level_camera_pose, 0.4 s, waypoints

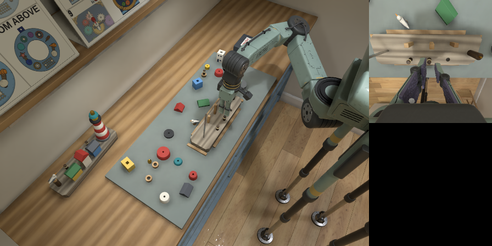R 166 863 674, -1 100 0, 55 0 84, 20. Base. Camera 977, 0 82 57, 100 1 0
R541716419499600500555500584020 B500500500

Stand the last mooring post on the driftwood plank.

R537703435500600500555500584028
